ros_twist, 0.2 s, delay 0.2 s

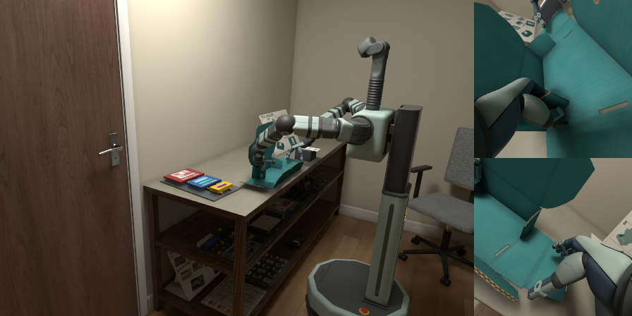R 490 -173 835, 1 29 -96, 100 -1 1, 81, tips 13 -10 103, 18 87 105, 3 89 106, -10 90 102. L 558 123 793, 0 -1 -100, -38 92 0, 0, tips 15 -26 103, 17 -35 103, 4 -35 103, -10 -35 101. Base. Camera -231 1632 1413, 51 -81 -29, -84 -54 2

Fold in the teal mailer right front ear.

right_twist: {linear: {x: 0.041, y: 0.110, z: -0.004}, angular: {x: -0.14, y: 0.01, z: 0.00}}
right_gripper: {position: 0.080}
right_thumb: {thumb_x: 0.000, thumb_y: 0.000, thumb_z: 0.000}
right_index: {index_x: 0.000, index_y: 0.000, index_z: 0.000}
right_middle: {middle_x: 0.000, middle_y: 0.000, middle_z: 0.000}
right_ring: {ring_x: 0.000, ring_y: 0.000, ring_z: 0.000}
left_twist: {linear: {x: 0.000, y: 0.002, z: 0.000}, angular: {x: 0.00, y: 0.00, z: 0.00}}
left_gripper: {position: 0.000}
left_thumb: {thumb_x: 0.000, thumb_y: 0.000, thumb_z: 0.000}
left_index: {index_x: 0.000, index_y: 0.000, index_z: 0.000}
left_middle: {middle_x: 0.000, middle_y: 0.000, middle_z: 0.000}
left_ring: {ring_x: 0.000, ring_y: 0.000, ring_z: 0.000}
cmd_vel: {linear: {x: 0.000, y: 0.000}, angular: {z: 0.00}}
